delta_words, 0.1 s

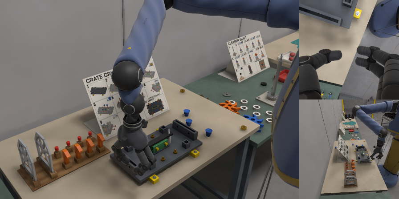R -50 772 860, -1 100 2, 82 3 -57, 32, tips 0 -28 159, 15 26 160, -15 26 160. Base. Camera 919, 1 50 86, 100 -1 0

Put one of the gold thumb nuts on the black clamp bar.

R right 1 up 15 away 2 open 2t500498500i500502500m500502500 B500500500
